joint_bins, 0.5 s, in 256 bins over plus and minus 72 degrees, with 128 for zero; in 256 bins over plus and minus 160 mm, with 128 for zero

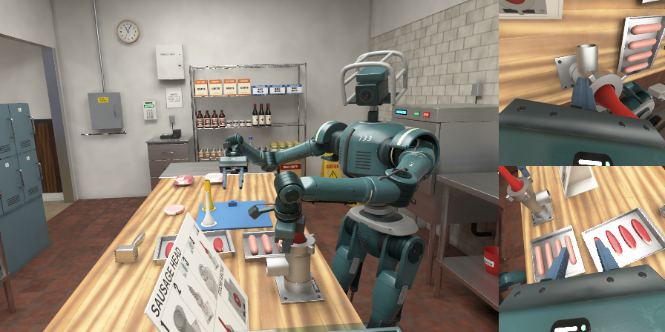R joints 59 43 -39 93 87 -77 155, 560 -164 227, 33 63 -71, 89 -46 0, 51. L joints 82 33 -70 49 -83 101 -21, 576 261 155, -17 -34 -93, -60 -71 37, 0. Torso joints 475. Base. Camera 1011 989 567, -40 -89 -21, -91 42 -3

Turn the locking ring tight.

128 128 128 128 128 128 128 118 135 116 114 146 110 130 153 0 128 128 128 128
